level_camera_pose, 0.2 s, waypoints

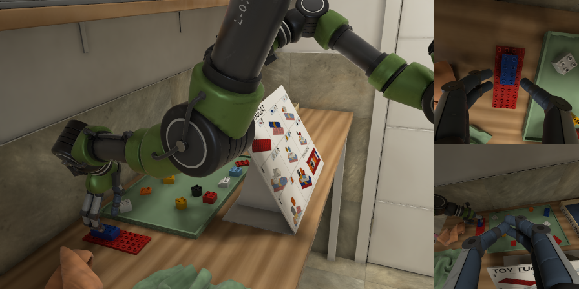R 6 173 880, -76 56 32, 42 6 91, 0, tips 0 -3 144, 12 5 146, -12 5 146. L -288 483 747, -12 99 4, 39 1 92, 46, tips 0 32 145, 12 -31 147, -12 -30 147. Base. Camera 544, -2 38 93, 100 4 0
R501543470424556532542506591000t500500500i500500500m500500500 L428621437488599504539501592046t500500500i500500500m500500500 B500500500

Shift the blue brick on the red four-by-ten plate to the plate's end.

Ri500499500m500499500 L428621438488599504540501592045m500499500 B500500501
